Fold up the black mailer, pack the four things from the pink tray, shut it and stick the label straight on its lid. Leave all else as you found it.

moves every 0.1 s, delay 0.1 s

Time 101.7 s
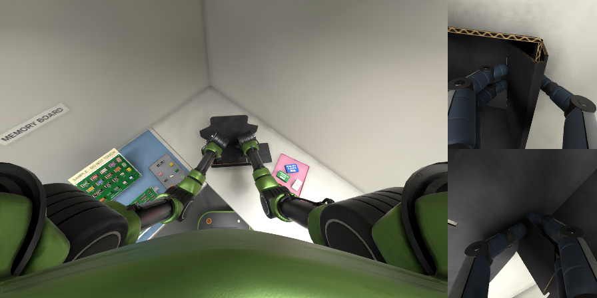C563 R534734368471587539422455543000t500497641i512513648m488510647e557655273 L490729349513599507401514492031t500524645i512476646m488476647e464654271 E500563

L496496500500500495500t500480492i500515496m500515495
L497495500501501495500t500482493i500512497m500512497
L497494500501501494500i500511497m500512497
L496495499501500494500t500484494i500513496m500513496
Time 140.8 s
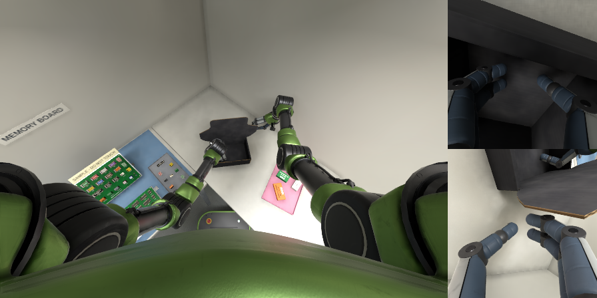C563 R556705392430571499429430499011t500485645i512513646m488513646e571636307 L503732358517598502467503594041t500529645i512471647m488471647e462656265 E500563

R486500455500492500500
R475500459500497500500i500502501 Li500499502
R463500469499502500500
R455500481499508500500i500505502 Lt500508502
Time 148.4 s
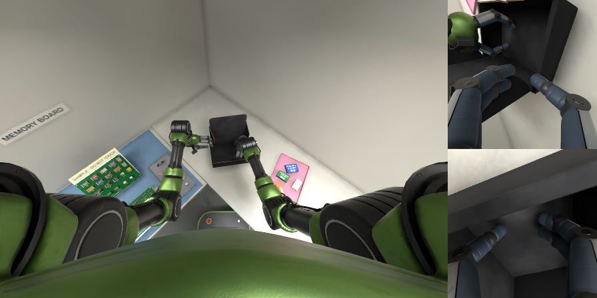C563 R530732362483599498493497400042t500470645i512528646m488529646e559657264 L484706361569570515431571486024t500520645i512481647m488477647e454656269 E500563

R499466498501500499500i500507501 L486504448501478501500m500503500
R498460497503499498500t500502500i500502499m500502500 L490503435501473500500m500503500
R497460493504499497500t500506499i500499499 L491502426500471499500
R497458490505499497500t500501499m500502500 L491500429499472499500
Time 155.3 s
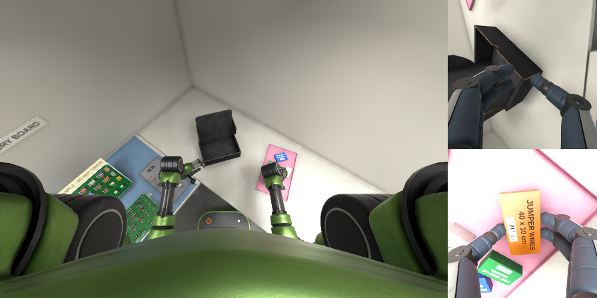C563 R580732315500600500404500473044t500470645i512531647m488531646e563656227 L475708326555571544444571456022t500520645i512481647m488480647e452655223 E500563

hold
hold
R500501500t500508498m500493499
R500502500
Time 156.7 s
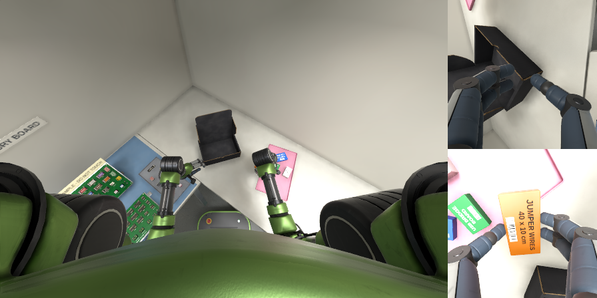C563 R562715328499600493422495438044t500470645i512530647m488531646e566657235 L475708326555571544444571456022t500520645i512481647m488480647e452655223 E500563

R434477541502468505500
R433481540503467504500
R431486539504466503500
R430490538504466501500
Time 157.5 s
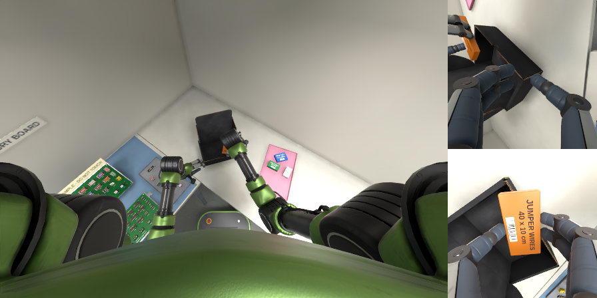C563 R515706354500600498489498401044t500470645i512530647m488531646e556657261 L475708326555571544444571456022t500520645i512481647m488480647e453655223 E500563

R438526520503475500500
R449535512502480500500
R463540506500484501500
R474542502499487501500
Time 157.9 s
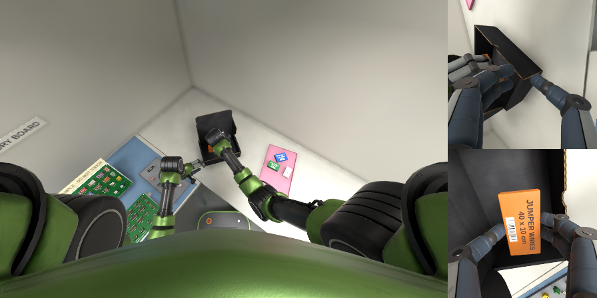C563 R494715361501600501518501402043t500470645i512530647m488531646e547653272 L475708326555571544444571456022t500520645i512481647m488480647e453655223 E500563

R486539500499492502500
R494534499500496501500
R499527499500498501500
R501521499
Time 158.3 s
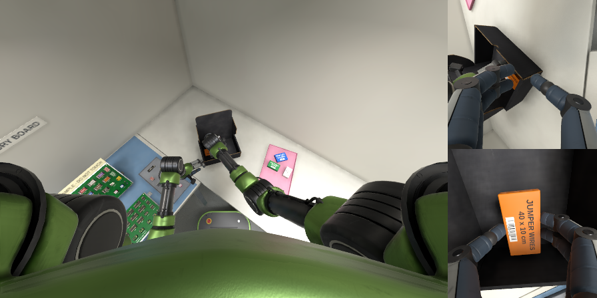C563 R489727362501600500527499404043t500470645i512530647m488531646e542651276 L475708326555571544444571456022t500520645i512481647m488480647e453655223 E500563

R501513499
hold
hold
hold
Rt500506499i500494499m500495499
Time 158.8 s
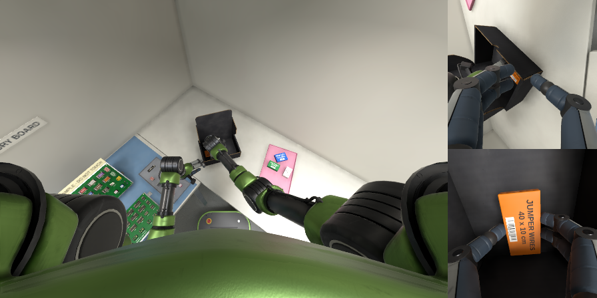C563 R488732362500600500528500404043t500470645i512530647m488531646e541650278 L475708326555571544444571456022t500520645i512481647m488480647e453655223 E500563

Rt500502500i500498500m500498500
Rt500499500i500501500m500501500
Rt500498500i500502500m500502500
Rt500497500i500503500m500503500
Rt500496500i500504500m500504500
Rt500494500i500505500m500505500
hold
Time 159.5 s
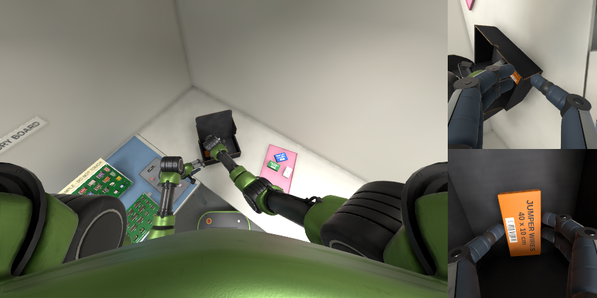C563 R488733362500600500528500404050t500467645i512533647m488533647e542650278 L475708326555571544444571456022t500520645i512481647m488480647e453655223 E500563

hold
Rm500501500
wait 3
R501498499
R501495499
R501484499
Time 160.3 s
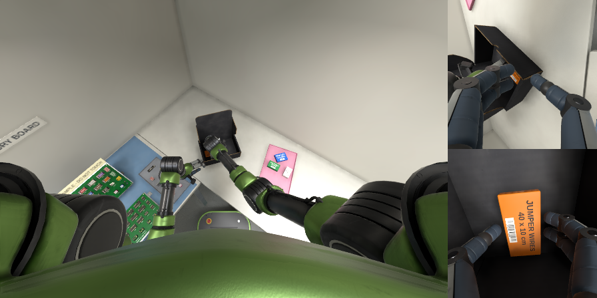C563 R489732362500600500528500404058t500462645i512537647m488537647e542650278 L475708326555571544444571456022t500520645i512481647m488480647e453655223 E500563

R501470499500502500500t500499500i500501500m500501500
R504459498498507501500
R509454496495513502500t500498500i500502500m500503500
R522454492492520502500i500502500m500502500
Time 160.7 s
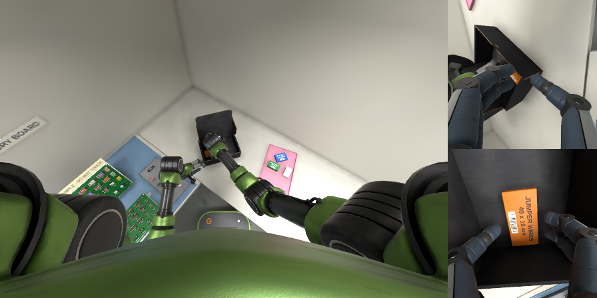C563 R489724361500600499526499403059t500461645i512537647m488537647e543651276 L475708326555571544444571456022t500520645i512481647m488480647e453655223 E500563

R535455489490524500500t500497500i500503500m500503500
R550463484489527497500i500503500
R561473481489529495500t500496500i500504500m500504500
R569485480490530494500m500503500
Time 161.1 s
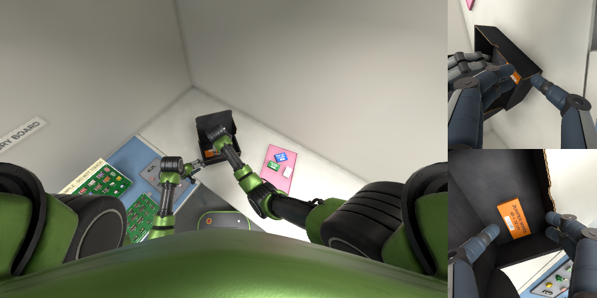C563 R499709358497599490500490401064t500459645i512540647m488540647e547653273 L475708326555571544444571456022t500520645i512481647m488480647e453655223 E500563

R573493482492530493500t500496500i500503500m500504500
R575498487494529493500
R576502493496529493500t500497500i500503500m500503500
R576505499498528493500
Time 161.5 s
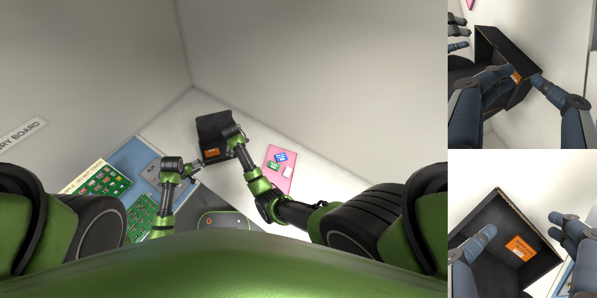C563 R523706353499598481465481408071t500455645i512543647m488544647e553655269 L475708326555571544444571456022t500520645i512481647m488480647e453655223 E500563

R576508503500528494500t500497500i500504500m500503500
R576509505502527495500
R577510504504526495500t500497500i500504500m500504500
R576510503505526495500
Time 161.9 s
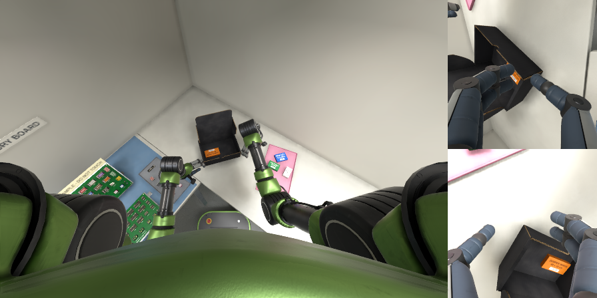C563 R548708353498598480436483425077t500452645i512546647m488546647e559656267 L475708326555571544444571456022t500520645i512481647m488480647e453655223 E500563

R576510501506526495500t500497500i500503500m500504500
R576509501507526496500
R576508500509526496500t500496500i500503500m500503500
R576507499510525495500
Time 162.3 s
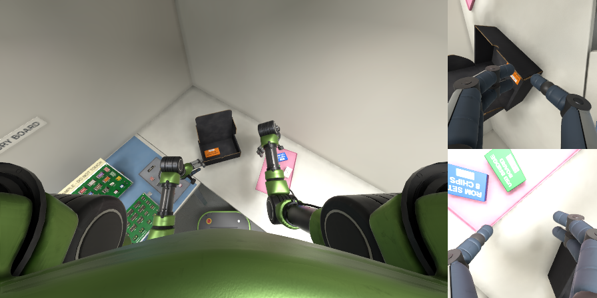C563 R574711355497599487415491447083t500450645i512549647m488550647e563656266 L475708326555571544444571456022t500520645i512481647m488480647e453655223 E500563

R571507498510523495500
R550505497507516496500
R526502498
R509500499502503499500
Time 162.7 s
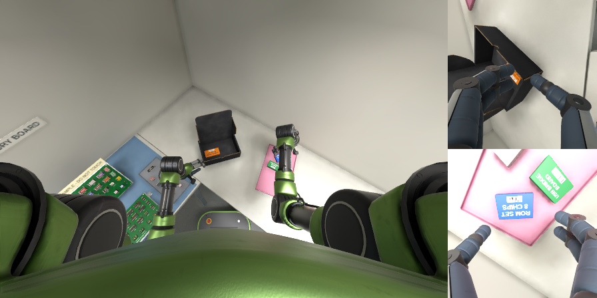C563 R598714355499600498404499472087t500447645i512551647m488551647e566656266 L475708326555571544444571456022t500520645i512481647m488480647e452655223 E500563

hold
hold
hold
hold
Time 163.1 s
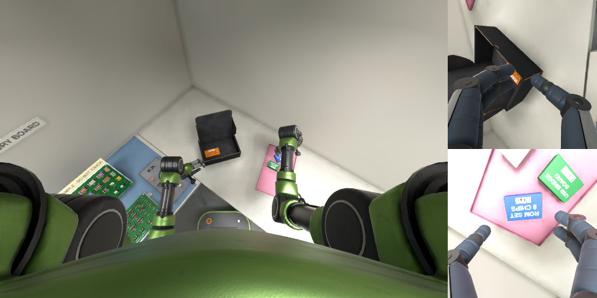C563 R600714355500600500403500474087t500447645i512551647m488551647e567656266 L475708326555571544444571456022t500520645i512481647m488480647e453655223 E500563

R498517500
R497534501t500501500
R497542501
R498538500
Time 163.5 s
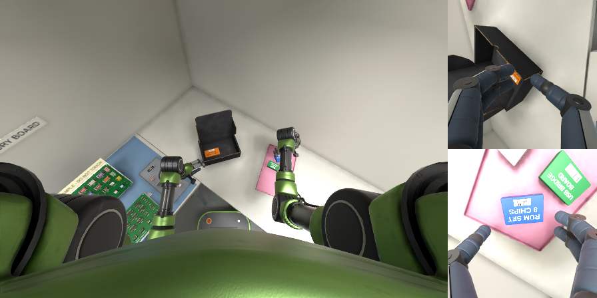C563 R599721356500600500403500474087t500447645i512551647m488552647e567656266 L475708326555571544444571456022t500520645i512481647m488480647e452655223 E500563

R499530500t500505500i500498500m500497500
R499522499t500501500i500499500m500498500
R499513499t500504500i500498500m500497500
Rt500499500i500499500m500499500
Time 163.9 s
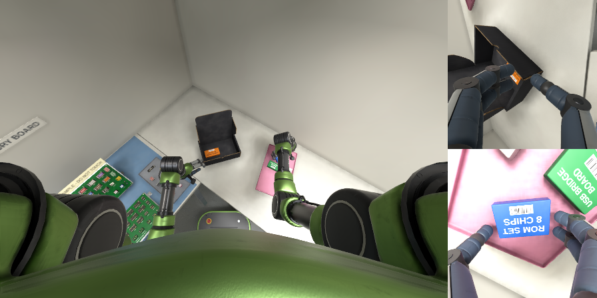C563 R599730356500600500403500474083t500450645i512551647m488550647e567656268 L475708326555571544444571456022t500520645i512481647m488480647e452655223 E500563

Rm500501500
Rt500505500i500497500m500496500
Ri500489500m500490500
R500500499
Rt500505500i500496500m500495500
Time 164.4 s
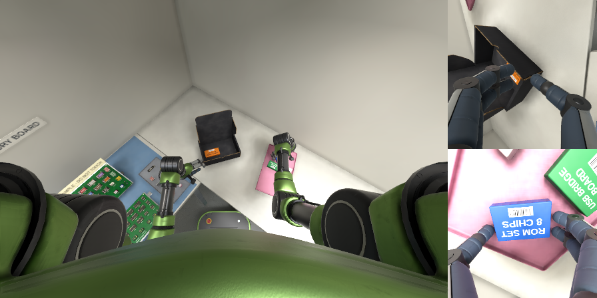C563 R599732356500600500403500474076t500453645i512547647m488546647e567656269 L475708326555571544444571456022t500520645i512481647m488480647e452655223 E500563

Rt500502500m500499500
Rt500506500i500498500m500498500
Rt500509500i500495500m500495500
Rt500510499i500493499m500493499
hold
Rt500510499i500492499m500492499
R500500499m500492500
hold
R500501499
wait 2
R498485499499499499500
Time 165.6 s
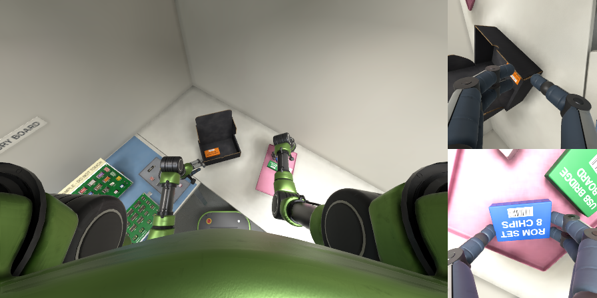C563 R599732356500600500403500474069t500456645i512543646m488543646e567656269 L475708326555571544444571456022t500520645i512481647m488480647e453655223 E500563

R493469500497497497500
R475459502493492495500
R454460502489486494500
R436465501488482496500
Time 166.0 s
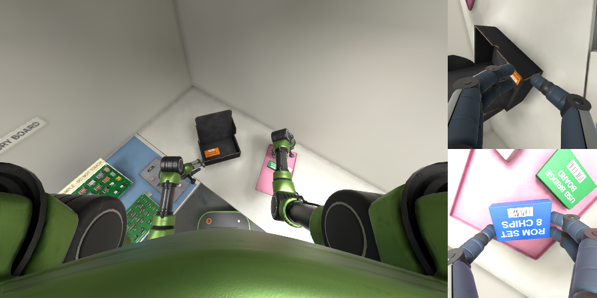C563 R594723356504600495405502469069t500456645i512543647m488543647e566656268 L474708326555571544444570456022t500520645i512481647m488480647e452655223 E500563

R426471500489481498500
R422475497490481501500
R421477496492480502500
R421479493493480503500
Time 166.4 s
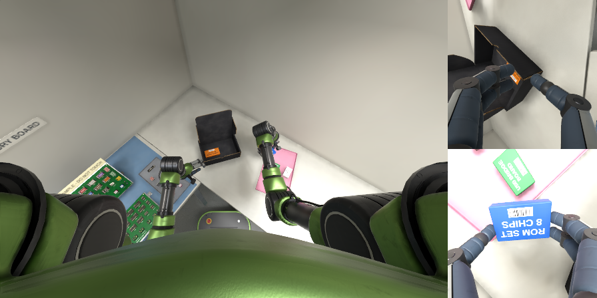C563 R570713356509598484414500448069t500456645i512543647m488543647e561656269 L475708326555571544444571456022t500520645i512481647m488480647e453655223 E500563

R420481491494480503500
R420483490496479504500
R419485491497478504500
R419487496500477506500
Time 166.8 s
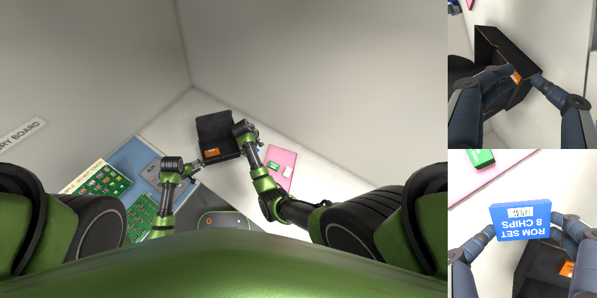C563 R543707353511597481430494429069t500456645i512543647m488543647e555655270 L475708326555571544444571456022t500520645i512481647m488480647e453655223 E500563

R421490503503476507500
R426498517507476508500
R436508529509477509500
R457523537510481509500
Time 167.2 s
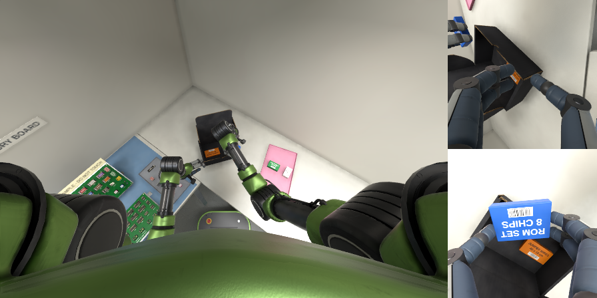C563 R517705356509599487453493412069t500456645i512543647m488543647e549654272 L475708326555571544444571456022t500520645i512481647m488480647e453655223 E500563

R479538536509484508500
R496549528508487506500
R504551519506489505500
R505546510504492504500
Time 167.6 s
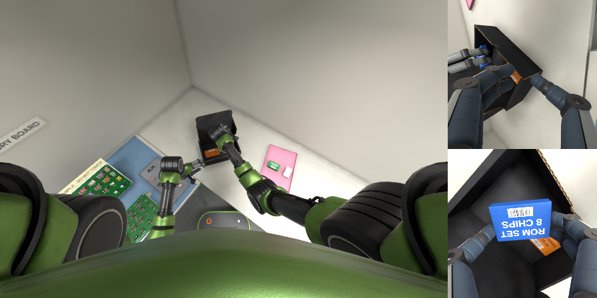C563 R509717367503600497471498404069t500456645i512543647m488543647e546651277 L475708326555571544444571456022t500520645i512481647m488480647e453655223 E500563

R504538504
R503529501
R501521499501499501500
R501513499
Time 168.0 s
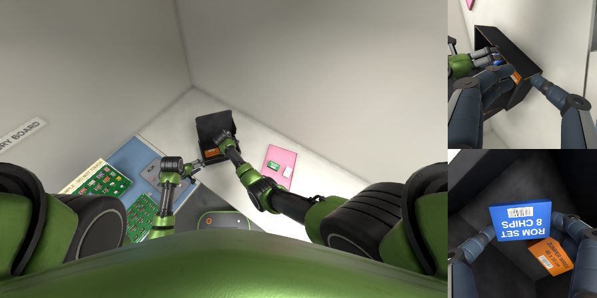C563 R509730369500600500476500403069t500456645i512543647m488543647e546651279 L475708326555571544444571456022t500520645i512481647m488480647e453655223 E500563

hold
hold
hold
Rt500507500i500494500m500494500
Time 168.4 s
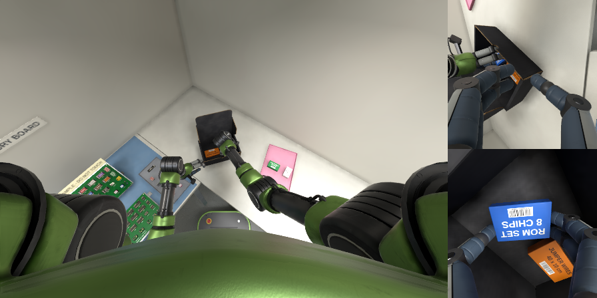C563 R509732369500600500477500403069t500456645i512543646m488543647e546651280 L475708326555571544444571456022t500520645i512481647m488480647e453655223 E500563

Rt500502500i500498500m500498500
Rt500499500i500501500m500501500
Rt500498500i500502500m500502500
Rt500497500i500503500m500503500
R500499500t500496500i500504500m500504500
Rt500494500i500506500m500506500
hold
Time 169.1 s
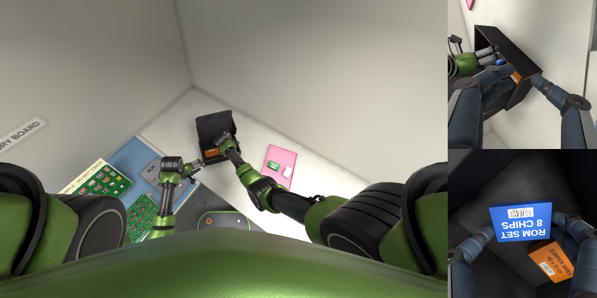C563 R510733369500600500477500403076t500453645i512546647m488546647e546651279 L475708326555571544444571456022t500520645i512481647m488480647e453655223 E500563

Ri500503500
hold
hold
R501499499
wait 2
R500496499
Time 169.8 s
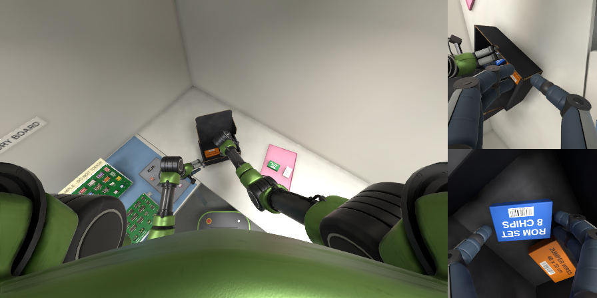C563 R510733369500600500477500403085t500448645i512550647m488550647e546651280 L475708326555571544444571456022t500520645i512481647m488480647e453655223 E500563

R500484499
R500470498500501500500t500501500i500499500m500499500
R500458496500502500500
R500452492499502499500
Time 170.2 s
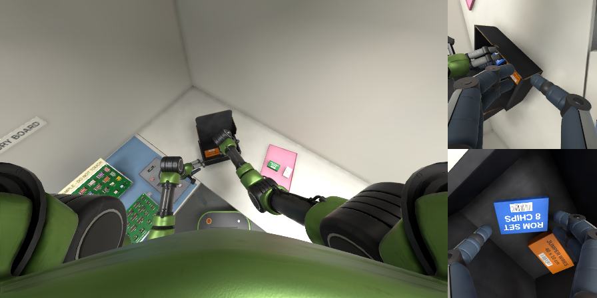C563 R509726369500600500476500403084t500449645i512550647m488550647e546651278 L475708326555571544444571456022t500520645i512481647m488480647e453655223 E500563

R503450482497498497500t500505500i500497500m500497500
R509451471495493495500t500503500i500497500m500497500
R524464461494490492500t500504500
R540478456493490491500i500497500m500497500
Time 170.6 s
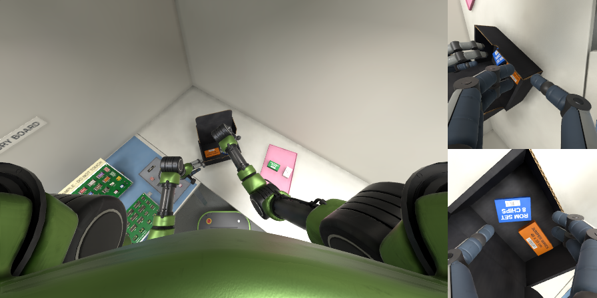C563 R510712364503600498478499403079t500452645i512548647m488548647e548653273 L475708326555571544444571456022t500520645i512481647m488480647e453655223 E500563

R556492461494496491500t500504500
R566499471495502493500t500502500i500497500m500497500
R571504481497508495500t500504500
R574507487498512496500t500501500i500497500m500497500
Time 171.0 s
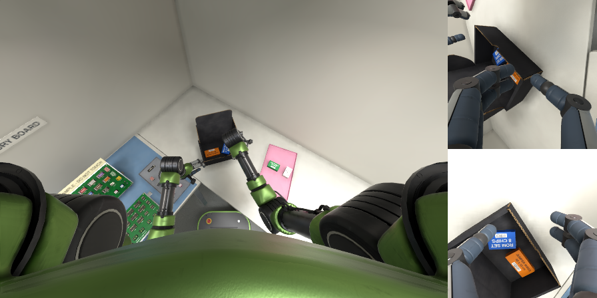C563 R530707351513599491483494402073t500455645i512545647m488545647e556657262 L475708326555571544444571456022t500520645i512481647m488480647e453655223 E500563

R574509488500514497500t500504500
R574510487501514497500t500501500i500497500m500497500
R573511484502514496500t500504500
R573510483502513496500t500501500i500497500m500497500
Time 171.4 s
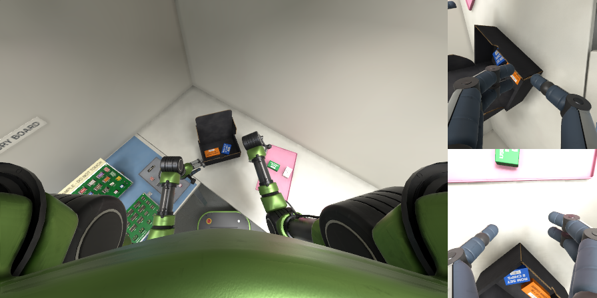C563 R555710347514598489467494406068t500458645i512542647m488543647e562658253 L475708326555571544444571456022t500520645i512481647m488480647e453655223 E500563

R573509482503513495500t500504500
R569508482503513495500t500500501
R548505487503509496500
R525502493t500499500
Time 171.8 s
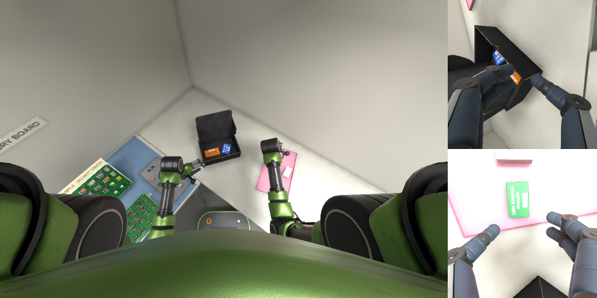C563 R580713341517598489453498412064t500460645i512540647m488541647e563658246 L475708326555571544444571456022t500520645i512481647m488480647e452655223 E500563

hold
hold
hold
R504517497
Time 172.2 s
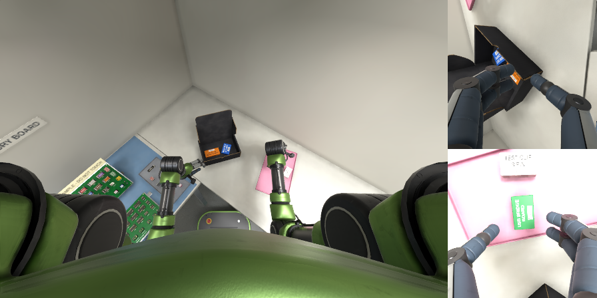C563 R583713340518598490451500413064t500459645i512540647m488540647e563658244 L475708326555571544444571456022t500520645i512481647m488480647e453655223 E500563

R508534495500501500500t500501500
R508542495i500499500m500499500
R505538496
R502529498t500504500i500497500m500497500
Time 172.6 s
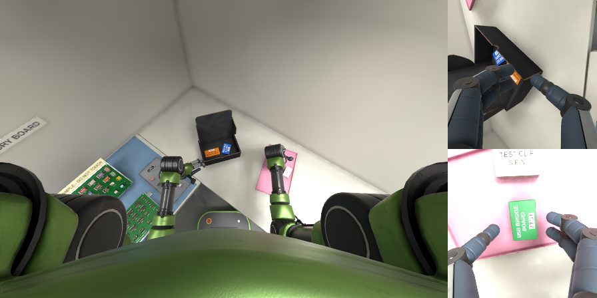C563 R585722340518598489450500413064t500460645i512540647m488540647e563658244 L475708326555571544444571456022t500520645i512481647m488480647e453655223 E500563

R500521498t500501500i500498500m500498500
R500512499t500504500i500497500m500497500
Rt500499500i500499500m500499500
hold
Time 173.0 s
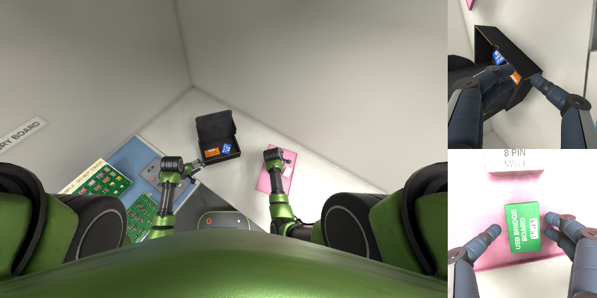C563 R586731339518598490450500413058t500462645i512538647m488538647e563658245 L475708326555571544444571456022t500520645i512481647m488480647e452655223 E500563

Rt500504500i500496500m500496500
R500500499t500512500i500488500m500488500
Ri500488500m500488500
Rt500501500i500499500m500499500
R500500499t500504499i500497499m500497499
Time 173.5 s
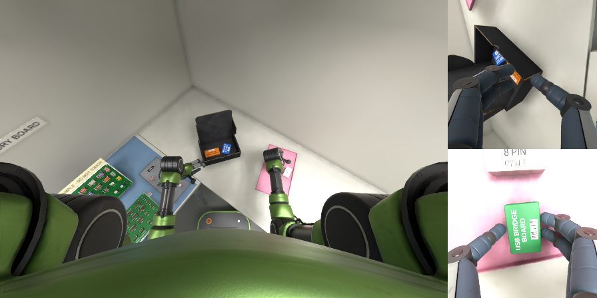C563 R586731339518598490450500413042t500470645i512530647m488530647e563658246 L475708326555571544444571456022t500520645i512481647m488480647e452655223 E500563

Rt500507498i500495499m500495499
Rt500510498i500492499m500492499
Ri500493499m500493499
R500500499
Ri500493498m500493498
R500501499
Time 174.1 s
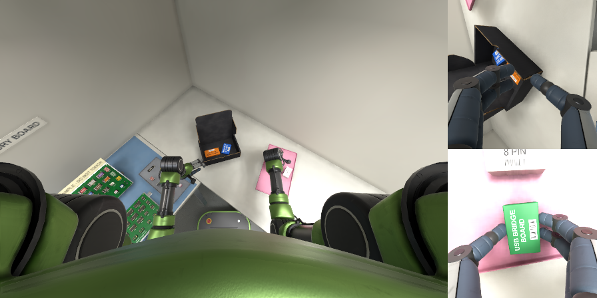C563 R586732339518598490450500413040t500472645i512529647m488529647e563658246 L475708326555571544444571456022t500520645i512481647m488480647e453655223 E500563

hold
R500501499
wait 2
R496484500498498498500
R490467502497495496500
R471457509495490494500
